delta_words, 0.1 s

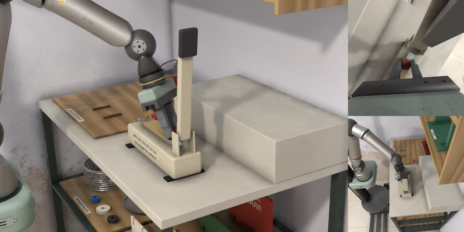R -27 544 1330, 30 94 -16, -45 0 -89, 26. Base. Camera 645, -1 36 93, 100 4 0

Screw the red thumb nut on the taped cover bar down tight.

R away 2 cw 26 close 10 B500500500
